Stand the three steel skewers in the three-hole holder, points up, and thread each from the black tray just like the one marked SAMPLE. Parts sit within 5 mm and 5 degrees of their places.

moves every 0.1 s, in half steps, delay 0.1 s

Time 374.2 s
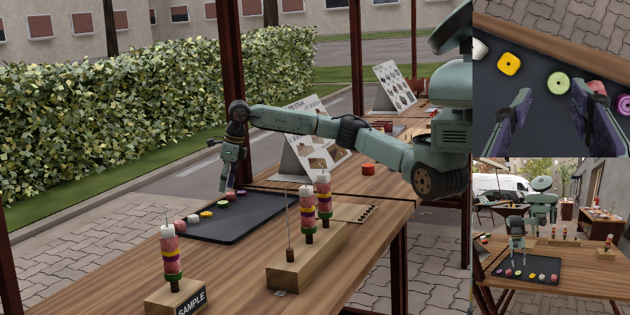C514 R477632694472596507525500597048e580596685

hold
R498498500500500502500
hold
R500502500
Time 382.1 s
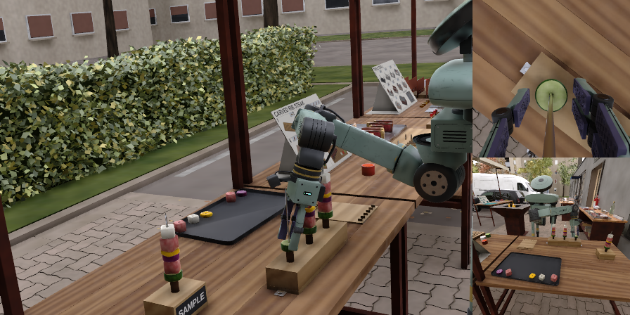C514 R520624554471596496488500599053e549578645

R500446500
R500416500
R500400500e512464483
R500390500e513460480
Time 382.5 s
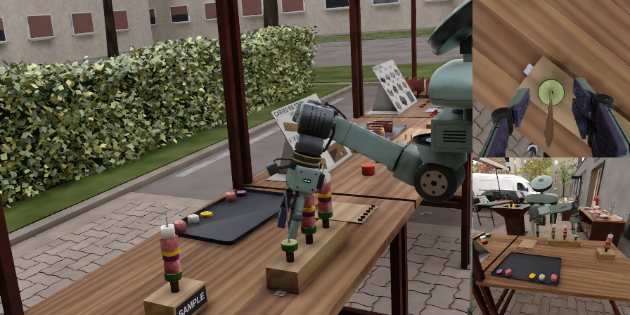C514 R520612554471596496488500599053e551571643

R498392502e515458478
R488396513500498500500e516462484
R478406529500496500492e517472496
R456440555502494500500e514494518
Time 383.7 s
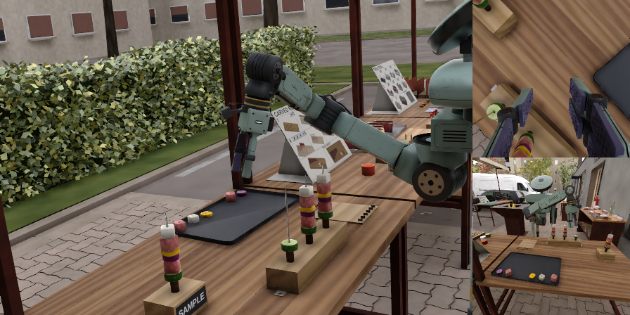C514 R495590586472596493475500597045e557575655

R441550577500490502500
R439550577500490500500
R437550578502490500500e499544520
R440550575502490502500
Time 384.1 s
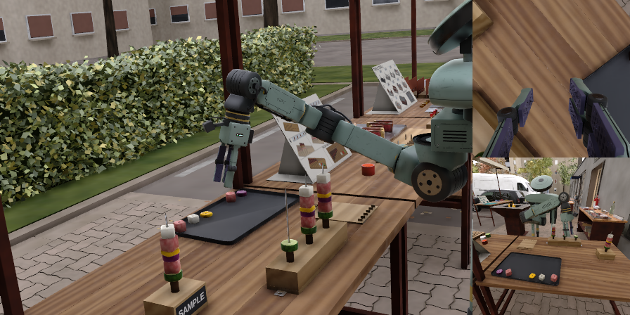C514 R480602604473596490466501594045e557586663

R441550577500490502500
R441550577500490500500
R439550577500490500500
R440550575502490502500
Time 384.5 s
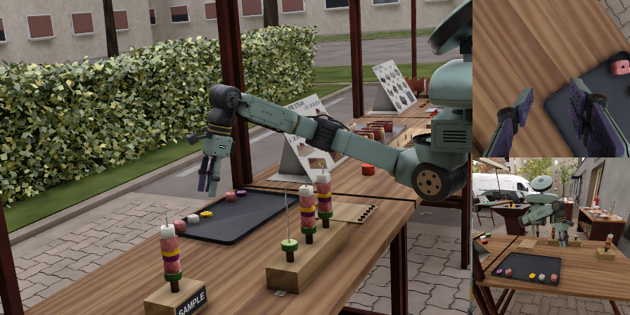C514 R469611618474596488460501592045e557591665

R440550575502490502500
R439550577502490502500
R440548575500490502500
R442548573500490502500
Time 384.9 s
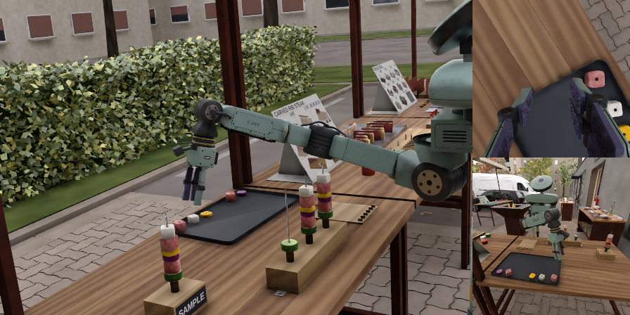C514 R455623636475596486452501588045e553597662

R447542566502490502500
R459532549
R471520533502496500500
R484508514
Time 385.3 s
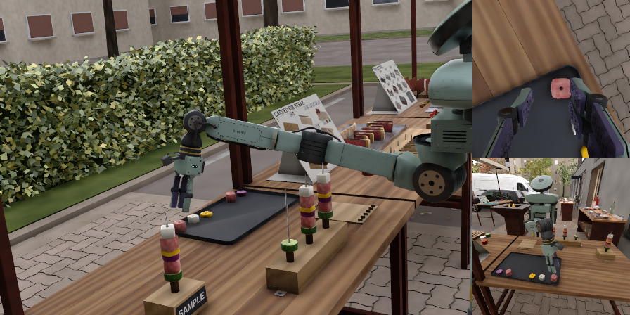C514 R446631649476596484447501585045e547598653

R494500503
hold
hold
R498518500500498502500
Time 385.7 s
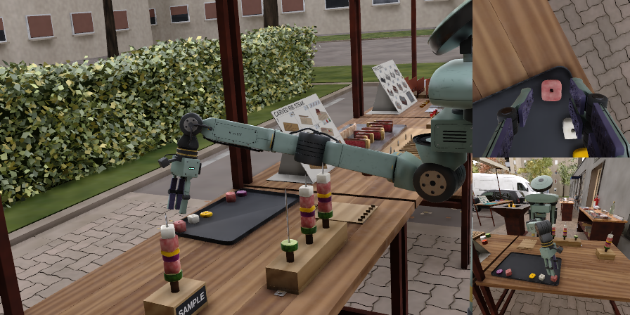C514 R445632650476596484447500585045e546598652

R498536500
R500550500500496500500
R500550500
R500540500500498500500
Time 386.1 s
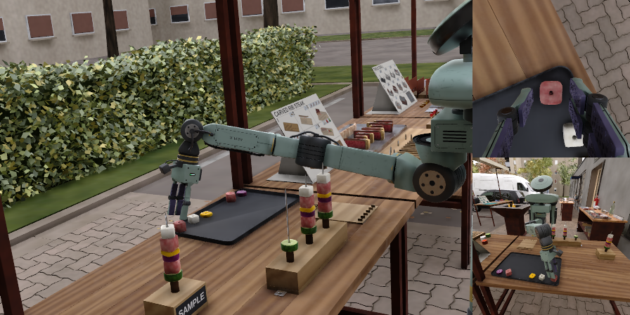C514 R444639650476596484445500583045e547603655

R500528500500498500500
R500514500
hold
hold
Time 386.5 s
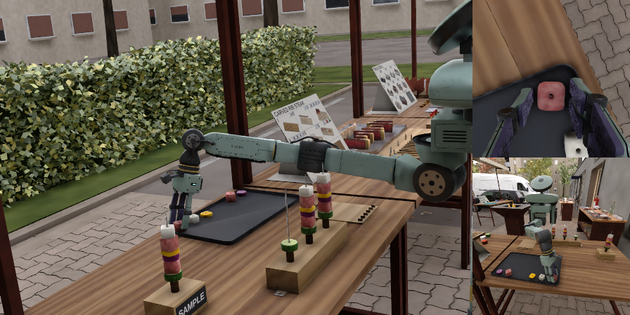C514 R444644650476596484444500583045e547605656

R500500500500500500460
R500500500500500500460
R500500500500500500460
R500500500500500500463
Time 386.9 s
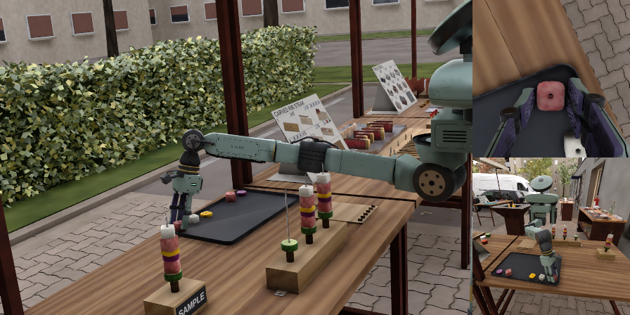C514 R444644650476596484444500583038e547605656

hold
hold
hold
hold
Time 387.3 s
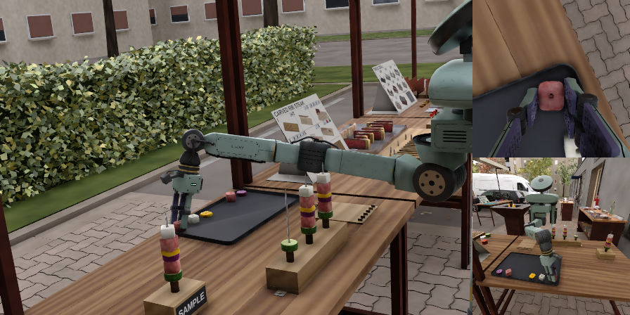C514 R444644650476596484444500583030e547605656

hold
hold
hold
R500472498
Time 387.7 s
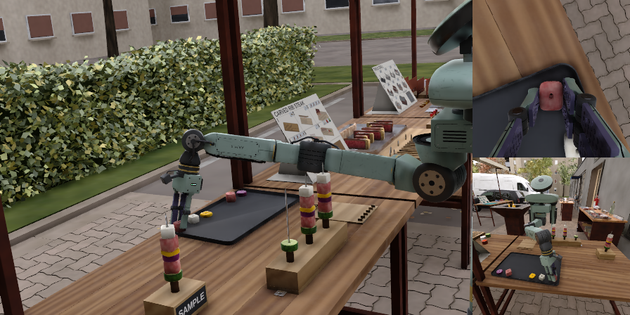C514 R444644650476596484444500583027e547605656

R505442493
R520418472500496500500
R537416452500492500500
R551426434500490500500
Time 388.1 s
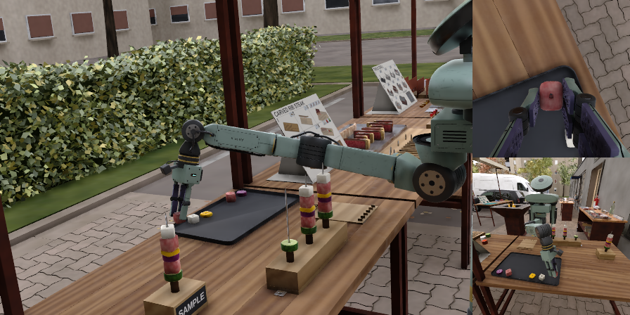C514 R447632646476596484443500582027e549598657

R563438424498490498500e524490531
R567446418498488498500
R566448416498488498500
R565448418498488498500
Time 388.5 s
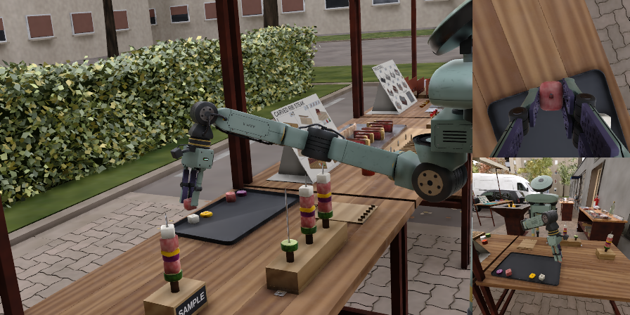C514 R459620631477596482437499578027e554596663

R566446416498488498500
R566448416498488498500
R565448418498488498500
R565448418498488500500e511456495
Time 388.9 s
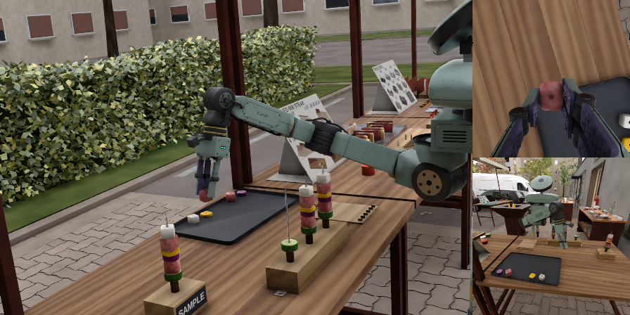C514 R471610616478596480432499573027e556592664

R565448418500488500500e511450491
R566446416500488498500
R563448418498488498500
R565448418498488498500
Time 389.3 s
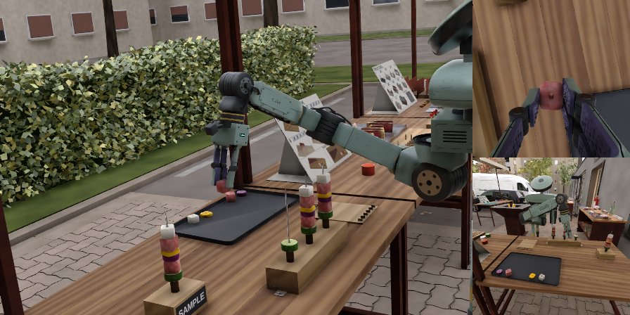C514 R486598597480596479425499566027e558582661

R565448418498488500500
R566448416500488500500
R564452416500488498500
R566460416500488498500
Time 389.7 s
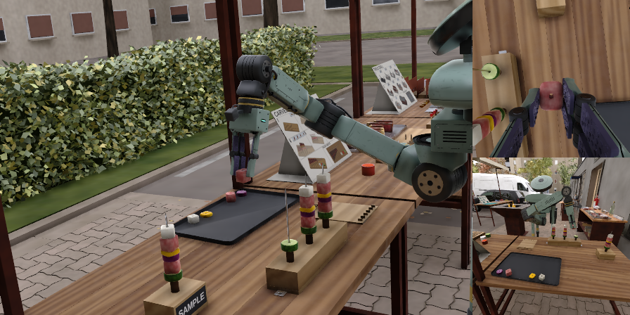C514 R498588582482596477420499561027e557576657

R568470412498488500500e481486459
R568486414498490500500e477496461
R563500420498490500500e479496463
R549506438500492500500
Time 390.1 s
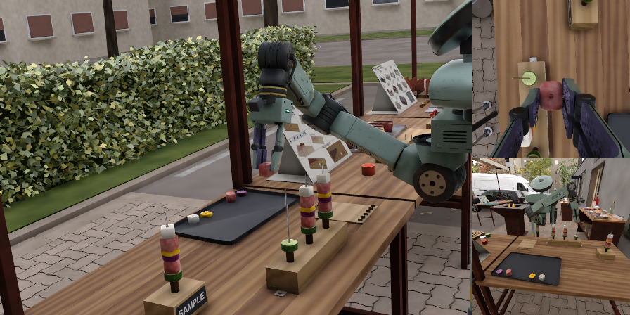C514 R512582564484596475416500554027e554572648

R534508458
R517506480498498498500
hold
hold
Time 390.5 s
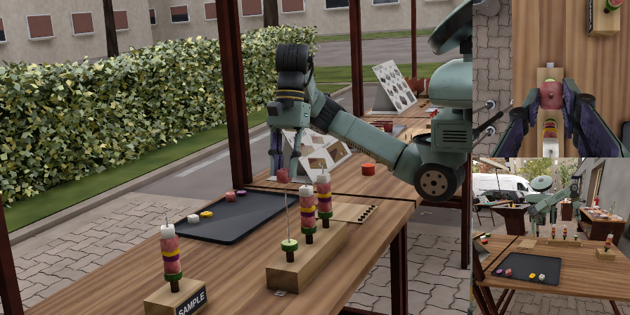C514 R520583555485596475414500551027e552571644

hold
R500510500500500500506
R500522502
R500530502
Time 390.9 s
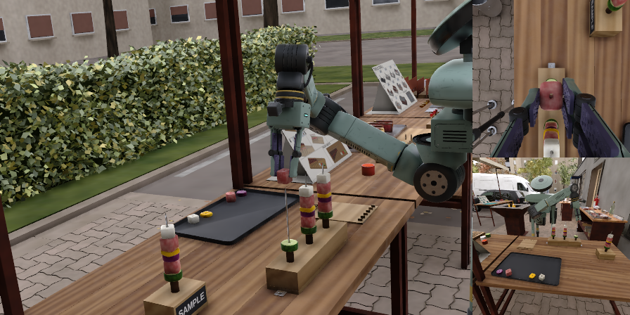C514 R520585555485596474414500551027e552572645

R500534502
R500552500
R500570500
R500584500
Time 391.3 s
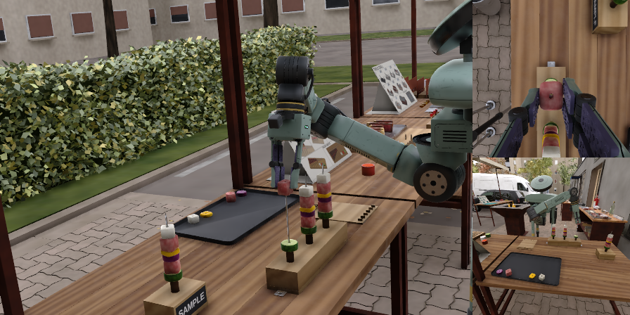C514 R520592555485596474414500551027e551575647

R500586500
R500588500e491548519
R500580500e492546515
R500562500
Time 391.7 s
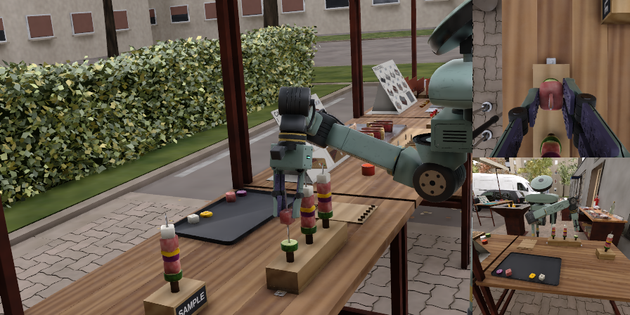C514 R520612555485596474414500551027e549587652

R500544500500500500517
R500520502
hold
R500500500
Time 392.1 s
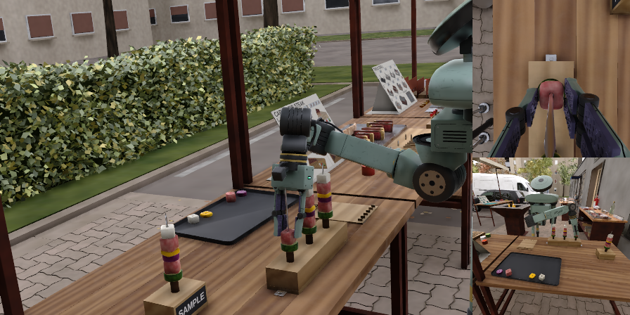C514 R519620555485596475414500551039e549589654

hold
hold
hold
hold
R500470500
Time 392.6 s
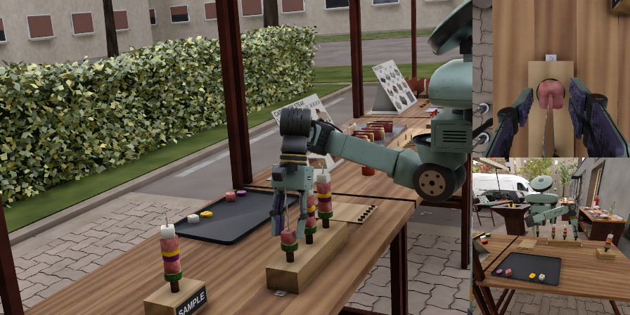C514 R519620555485596474414500551045e549589654

R500438500
R500408500
R500392502
R499384506
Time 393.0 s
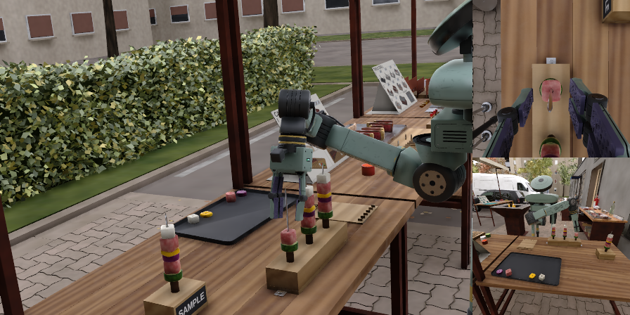C514 R519603555485596474414500551045e550581650

R498392516502504500504
R491428551502514500500e522472513
R484474589500524500500
R479512610500528500500
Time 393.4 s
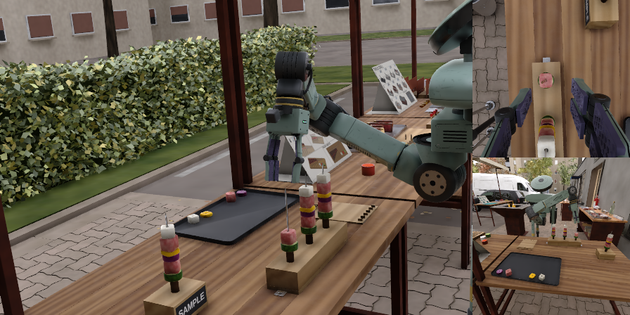C514 R518588565483596476419500558049e555574653

R481528614500528500500
R481532612500528500500
R481534614500530500500
R481534614500530500500
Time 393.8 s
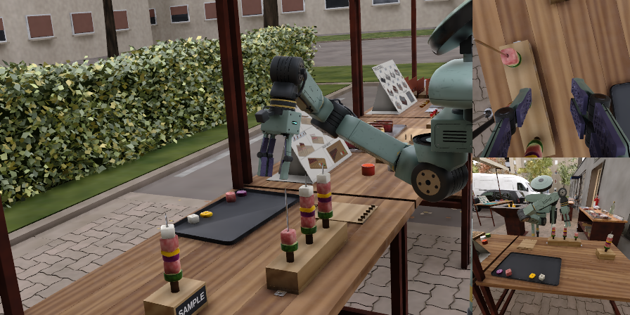C514 R514594588478595479432500573049e565580669

R481534612502530500500
R481532612502528498500e568506551
R481532611502528498500e569500545
R481530612502530500500
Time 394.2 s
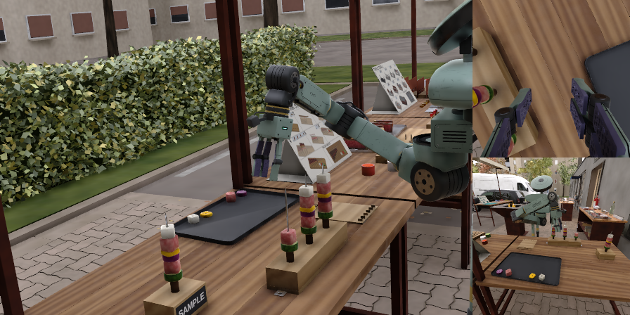C514 R510600609476596484447500584049e575584678

R481532612500530500500
R481534614500530500500
R481534612500528500500
R481532611502528500500
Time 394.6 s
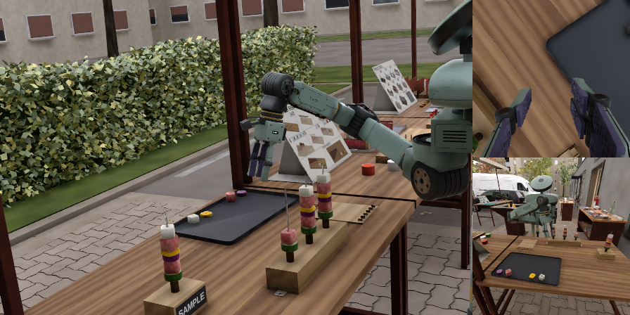C514 R506607635472596490468501595049e589589687

R481534614502530500500
R481532612502530500500
R481530611502528500500
R481532611502528500500
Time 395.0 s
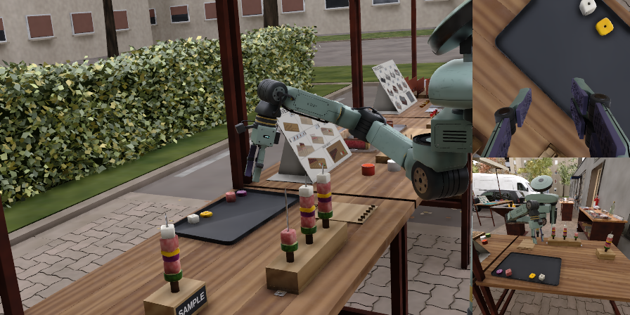C514 R502614658471596496488500599049e596592691

R481532612500530500500e519524511
R481532612500530500500
R481532612502528500500
R481532612502528502500
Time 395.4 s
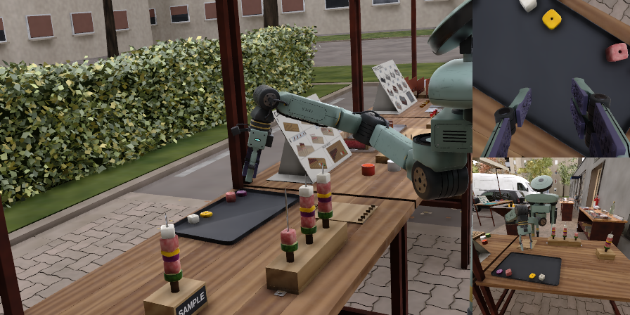C514 R498620679472596501506501600049e598596692

R481532612502530502500
R481532612502530500500
R479532610502530500500
R480530608502528500500
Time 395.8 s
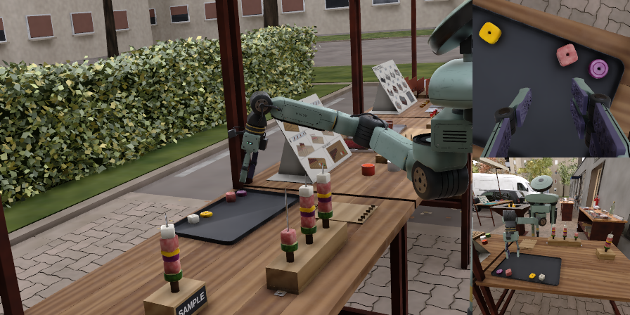C514 R494628705473596508529501596049e596598692

R483528597502526502500
R486522577502520502500
R489516553502514500500
R491504523
